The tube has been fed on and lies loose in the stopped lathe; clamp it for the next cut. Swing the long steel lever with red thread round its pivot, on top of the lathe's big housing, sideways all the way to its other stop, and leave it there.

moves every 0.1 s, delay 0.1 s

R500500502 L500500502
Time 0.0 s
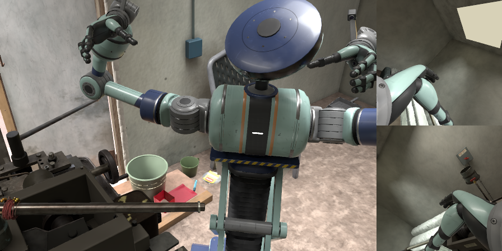C532 R453578465542525413410504457096t515488623i521606624m504606625r487607622e423637542 L577577424411513456459517589096t515512623i521394624m504394625r487393622e673612436

L494503500499500499500t500497501i500503501m500504500r500504500
L485508497499500496500t500493501i500507501m500507500r500507500
L475514494498501494500t500490501i500510501m500510500r500510500
L467519491497501493500t500489500i500510500m500511500r500510500
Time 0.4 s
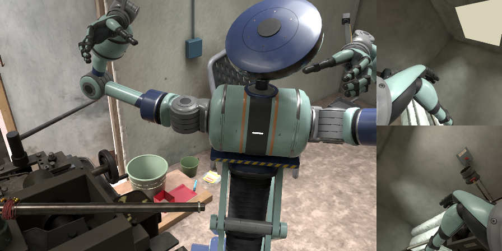C532 R454578465542525413410504457096t515488623i521606624m504606625r487607622e423638542 L573579423411516456459519589092t515507624i521400626m504399625r488399622e671611434

L463522489497501492500t500490500i500510500m500511500r500511500
L461523489497501491500t500490500i500510500m500511500r500511500
L460525490496501490500t500494500i500510500m500511500r500511500e468500477
L461525491496501490500t500494500i500504500m500505500r500505500
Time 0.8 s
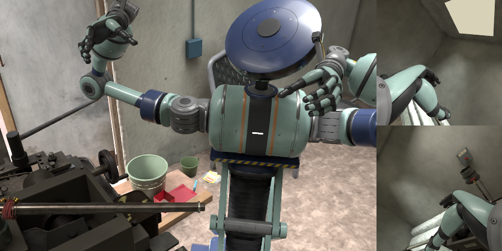C532 R453578465542526413410504457096t515488623i521606624m504606625r487607622e423637542 L557590417413525457464529589066t515494624i521413626m504413625r488413622e658608425

L461526491496501490500t500495500i500504500m500504500r500504500
L461527491497501489500
L461527491496501489500t500497500e466506483
L461528491496501489500t500488499i500508499m500505499e467507485
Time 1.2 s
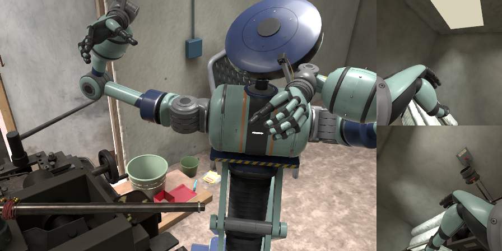C532 R453578465542526413410504457096t515488623i521606624m504606625r487607622e423637542 L539602412418537456471539587055t515489624i521418626m504419625r488418622e642606418

L463528492496501489500t500499500i500501500m500501500e468508487
L464529492495501488500m500499500e469509488
L465529492495501487500e469510489
L465531491495501486500e470510491
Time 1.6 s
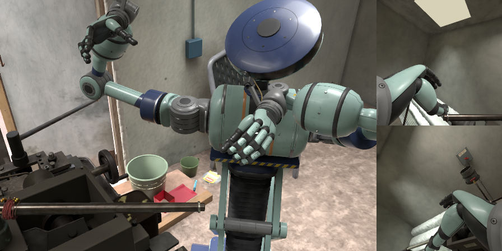C532 R453578465542525413410504457096t515488623i521606624m504606625r487607622e423637542 L523616407425548454480550584051t515486624i521420625m504420625r488418622e626605413

L468530491495501487500i500499500e474509493
L473526492496501488500e479509494
L480520494497501490500e484508495
L487515495497501492500
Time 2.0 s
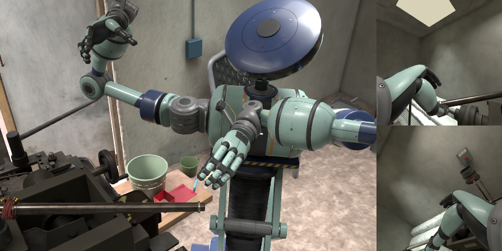C532 R453578465542526413410504457096t515488623i521606624m504606625r487607622e423637542 L510629402435559452492558581053t515487624i521419626m504419625r488418622e612607411

L492509497498501495500
hold
hold
hold
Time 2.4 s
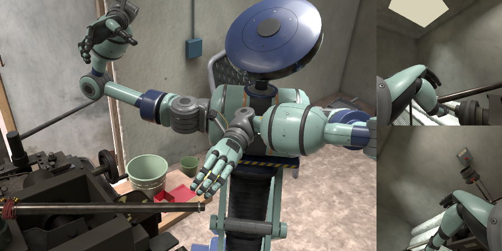C532 R453578465543526413410504457096t515488623i521606624m504606625r487607622e423638542 L507632401439562451497560580053t515487624i521419626m504419625r488418622e608607411

hold
hold
L500498503
L500498504
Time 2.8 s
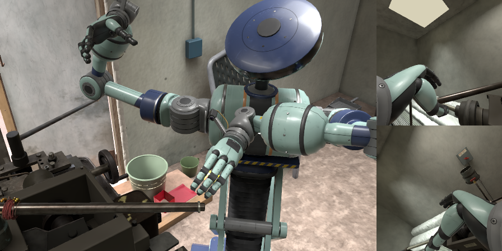C532 R453578465543525413410504457096t515488623i521606624m504606625r487607622e423638542 L507632401438562451496560580053t515487624i521419626m504419625r488418622e608607411

hold
hold
hold
L493505497t500497500i500503500m500503500r500503500
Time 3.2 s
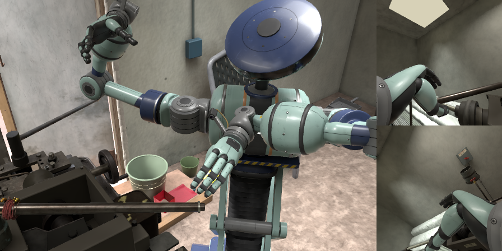C532 R453578465543525413410504457096t515488623i521606624m504606625r487607622e423638542 L507632401438562451496560580053t515487624i521419626m504419625r488418622e608607411

L485512492t500495500i500505500m500505500r500505500
L481515490i500505500r500505500
L481516489t500496500i500505500m500505500r500505500e488515495
L484514491t500496500i500506500m500505500r500505500
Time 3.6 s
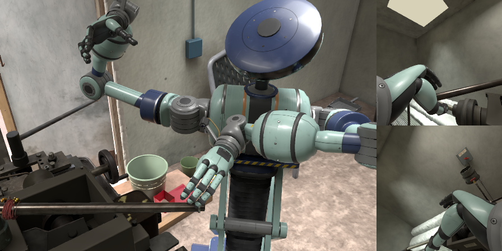C532 R453578465542526413410504457096t515488623i521606624m504606625r487607622e423637542 L500637397438562451496560580044t515483624i521424626m504424625r488423622e604611410

L489510494499500500500t500496500i500505500m500505500r500505500
L493506497t500496500i500506500m499500500r500505500
L496504498t500496500i500501500m500499500r500505500
L498503500t500496500r500505500
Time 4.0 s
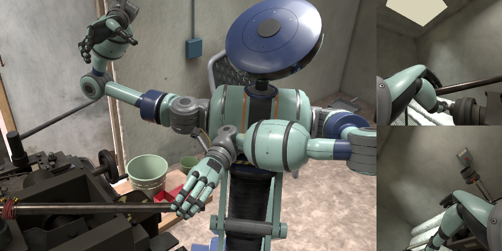C532 R454578465542525413410504457096t515488623i521606624m504606625r487607622e423637543 L496641394439561450496560580036t515478624i521428626m504427625r488429622e599614409

L499501502t500496500r500505500
Lt500496500r500505500
Lt500496500r500505500
L500499502t499496500r500505500
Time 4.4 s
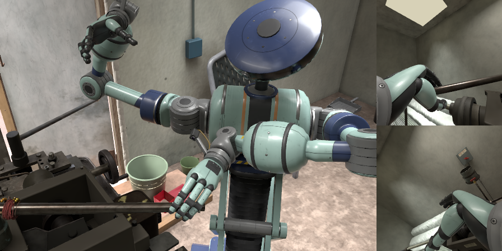C532 R453578465543526413410504457096t515488623i521606624m504606625r487607622e423638542 L496642393439562451496560580032t516473624i521426626m504426625r488436622e599614409

Lt499496500r500505500
Lt500496500r500505500
Lt500496500r500505500
Lt500496500r500505500
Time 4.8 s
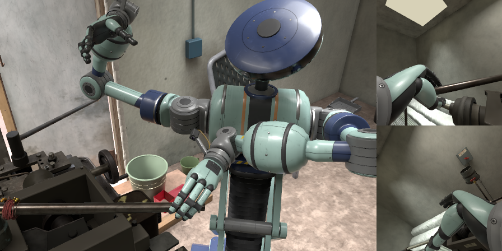C532 R453578465543525413410504457096t515488623i521606624m504606625r487607622e423638542 L496642393439562451496560580027t515469624i521426626m504426625r488442622e599614409

Lt500496500r500505500
Lt500496500r500500499
Lt500496500r500500499
Lt500496500
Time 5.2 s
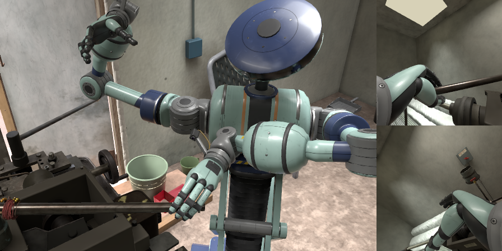C532 R453578465543526413410504457096t515488623i521606624m504606625r487607622e423638542 L496642393438562451497560580022t515464625i521427626m504426625r487445622e599614409

Lt500496500
Lt500496500
Li500502500r500497500
Lt501491496i500508498m500503499r500489500
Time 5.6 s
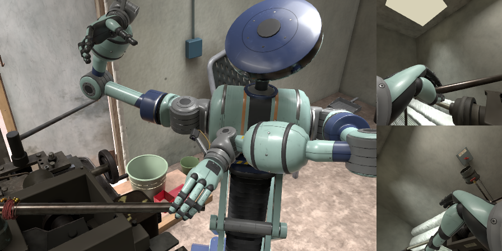C532 R453578465543525413410504457096t515488623i521606624m504606625r487607622e423638542 L496642393438562451496560580019t515460625i521427626m504426625r487444621e599614409

Lt502481491i500514496m500506498r500489500
Lt503474487i499519495m500508498
Lt503476488
Lr500503499
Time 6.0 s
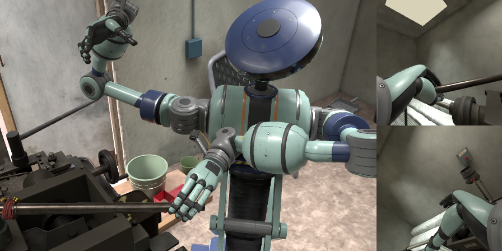C532 R453578465543526413410504457096t515488623i521606624m504606625r487607622e423638542 L495642393439562451496560580012t515457623i521428625m504432623r487433621e599614409

hold
Li500519495
hold
hold
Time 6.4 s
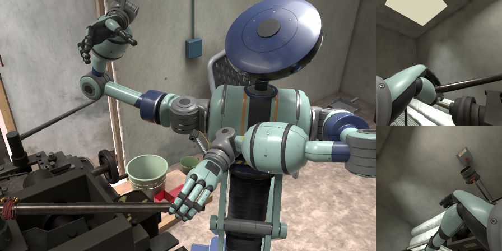C532 R453578465543526413410504457096t515488623i521606624m504606625r487607622e423638542 L495642393439562451496560580012t515457623i521428625m504433624r487436620e599615409

L501496503
L502496503
hold
hold
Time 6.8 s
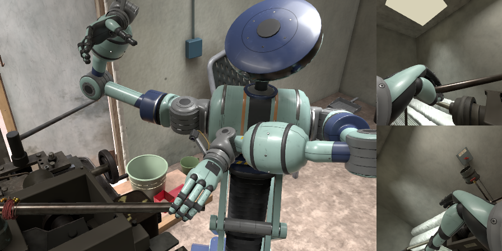C532 R453578465543526413410504457096t515488623i521606624m504606625r487607622e423638542 L495642393439562451496560580012t515457623i521428625m504433624r487436620e599615409

hold
L501496507500499500500
L501496512500498500500
L500496518499497500500e491498502
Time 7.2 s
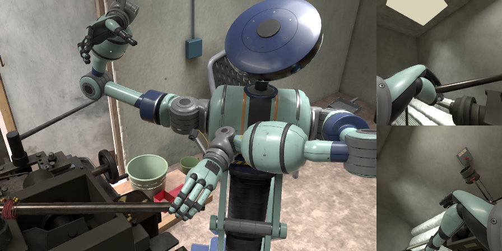C532 R453578465543526413410504457096t515488623i521606624m504606625r487607622e423638543 L495642394439562450495560580012t515457623i521428625m504433624r487436620e598614409

L500496522499496500500e487497504
L499496525499495500500
L499496525500494500500
L499496523500495500500
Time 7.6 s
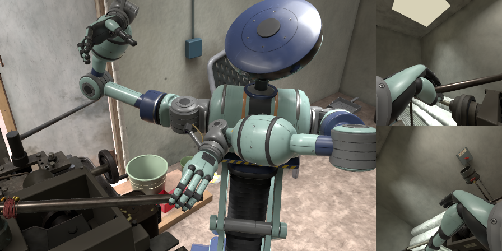C532 R453578465543526413410504457096t515488623i521606624m504606625r487607622e423638542 L495642401443562446490560579012t515458623i521428625m504433624r487436620e591613412

L499496520499496500500
L500496515499496500500
L501496512t505475489i500515496
L501495512500499500500t505477490e499499501
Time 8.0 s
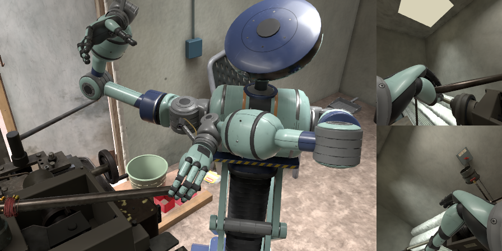C532 R453578464543526413410504457096t515488623i521606624m504606625r487607622e423638542 L494643406447562442485560579011t514457623i521429625m504434623r487436620e583613414

L501495513i500517495
L501495513499500501500t505479490i499518495m500502499
Lt504478488m500502499
L501494511499501500500
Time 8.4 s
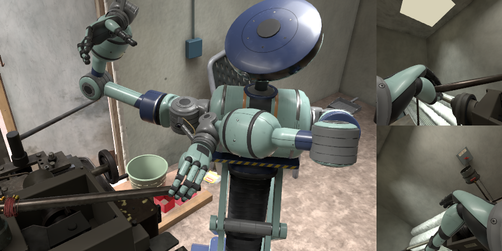C532 R453578464543526413410504457096t515488623i521606624m504606625r487607622e423638542 L494643407448562442483560578011t514455623i521426626m504432624r487436620e581612416

hold
Lt504484492i500515497
L502494508t501494498i500505499m500501500
L503494506t501500500i501500500m500499500
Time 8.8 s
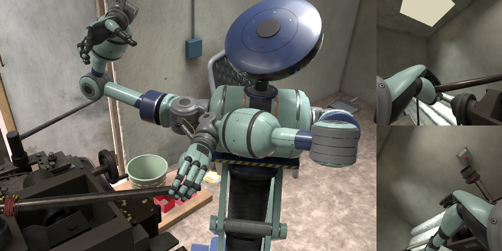C532 R453578464543526413410504457096t515488623i521606624m504606625r487607622e423638542 L493643407448562442483560579012t513455623i520426626m504432624r487436620e581612416

L503495505t501500500i500499500r500499500
L503495504t501499499m500500499r500498500
L505494505500501500500t501498499i500499500m500501499r500498500
L507492508500502500500t501499499i500497500m500499499r500497500
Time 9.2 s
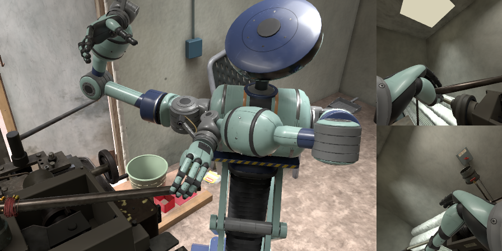C532 R453578465543525413410504457096t515488623i521606624m504606625r487607622e423638542 L494641408447561442483560578019t513460624i520425626m503428625r487435621e582612415

L511488512500503499500t501506499i500494499m501495499r500493500e516494497
L516483517500504499500t502516499i500492499m501490500r501490500e520484501
L519480520500504500500t502525500i500491500m501487501r501488500e525478504
L521478520500504500500t501521501i500490500m500488501r501488500e528481503
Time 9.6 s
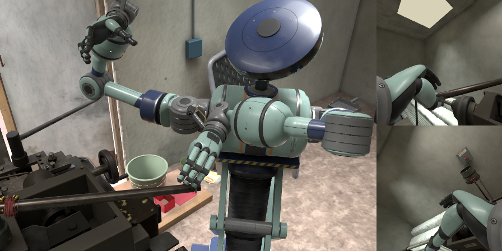C532 R453578465543525413410504457096t515488623i521606624m504606625r487607622e423638542 L500635413444562445488560579037t514471623i520417625m504420624r487424621e587607416

L523477518500505500500t500516501i500490500m500490500r500490500e533479505
L523477516500505500500t500512501i501490500m500490500r500491500e536480505
L521480515500504500500t500511500i501489500m500490500r500490500e531489502
L517484513500504500500t500511500i500491500m500489500r500490500
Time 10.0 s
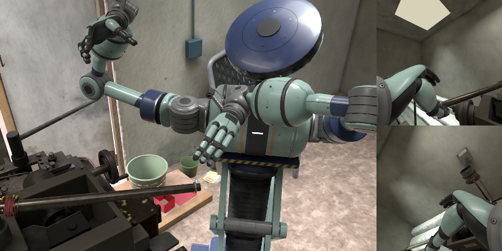C532 R453578465543526413410504457096t515488623i521606624m504606625r487607622e423637542 L510626420440561448494561579072t515492625i521404626m504406625r488410621e599595420

L511489509t500511500i500493499m500489500r500490500
L507493505501501499500t500511500i500496499r500489500
L503496503t500510499r500491500
Lt500507498
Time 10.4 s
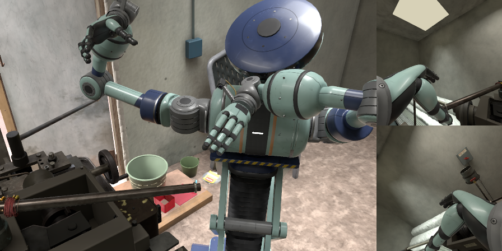C532 R453578465543525413410504457096t515488623i521606624m504606625r487607622e423638542 L514622423439562451496560580096t515507624i521395624m504394625r488396622e606593421

hold
hold
hold
hold
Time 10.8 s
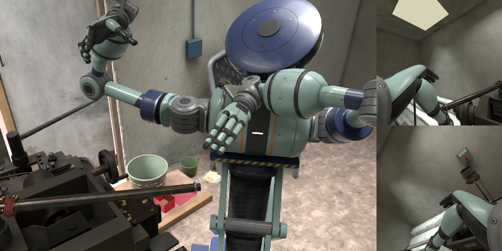C532 R453578465543525413410504457096t515488623i521606624m504606625r487607622e423638542 L514622424439562451497560580096t515512623i521394624m504394625r488393622e606592421

L500500501
L499501501
hold
hold
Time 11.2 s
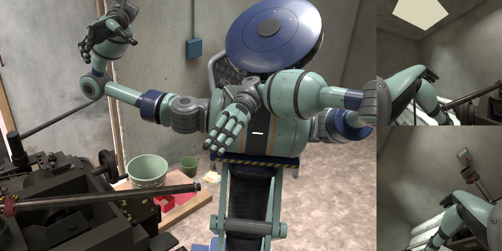C532 R454578465543525413410504457096t515488623i521606624m504606625r487607622e423638542 L514622423439562451497560580096t515512623i521394624m504394625r488393622e606593421

hold
hold
hold
hold
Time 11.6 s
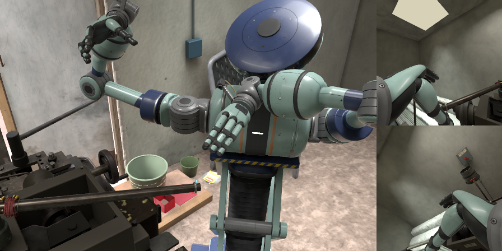C532 R453578465543525413410504457096t515488623i521606624m504606625r487607622e423638542 L514622423439562451497560580096t515512623i521394624m504394625r488393622e606593421

hold
hold
hold
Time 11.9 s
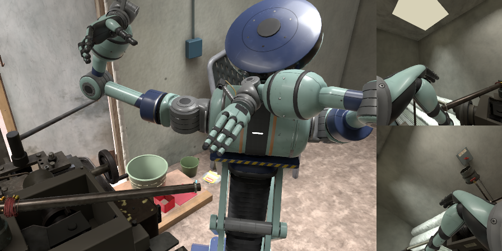C532 R453578465543525413410504457096t515488623i521606624m504606625r487607622e423638542 L514622423439562451497560580096t515512623i521394624m504394625r488393622e606593421

hold
hold
hold
hold
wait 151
done
